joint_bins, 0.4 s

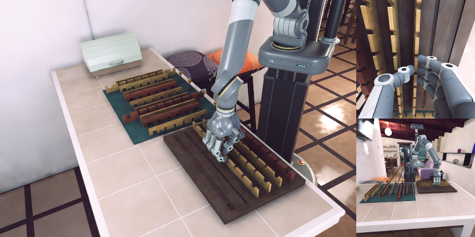R joints 15 46 13 97 -30 45 30, 631 -61 69, 0 -3 -100, 83 -55 2, 3, tips 0 -14 176, 30 12 178, 0 12 178, -30 13 178. Torso joints 862. Base. Camera 1379 244 794, -68 -45 -58, -51 86 -6

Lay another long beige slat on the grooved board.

125 124 125 138 128 112 139 0 128 128 128 128 128 128 128 128 128 128 128 128 128 128 128 128
